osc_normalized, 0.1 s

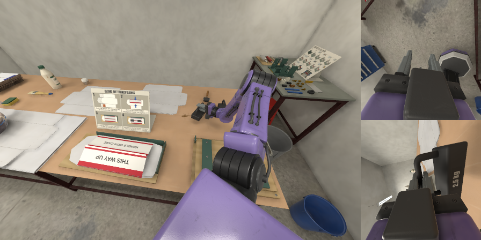R 434 -667 991, 97 -7 -22, -23 -2 -97, 14. L 507 360 1017, 1 35 -94, -3 -94 -35, 45. Base. Head -50 46. Camera 104 -66 1550, 45 -53 -72, -77 -64 0

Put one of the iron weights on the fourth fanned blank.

[0.056, 0.111, 0.025, 0.002, 0.006, -0.075, 0.99, 0.000, 0.000, 0.000, 0.000, 0.000, 0.000, 0.04, 0.000, 0.000, 0.000, 0.000, 0.000]
